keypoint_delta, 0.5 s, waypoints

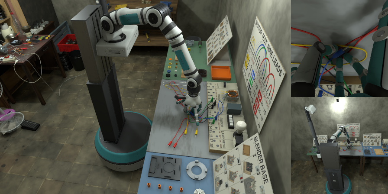R 225 1000 979, 0 100 0, 90 0 44, 22, tips 0 -20 147, 110 -36 131, 11 15 146, -11 16 147, -112 -37 130. Base. Camera 1017, -5 66 75, 100 7 0

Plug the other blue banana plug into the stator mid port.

R500501500519499510480500491t500506500i502499498m496494500r504494500l500500500 B500500500
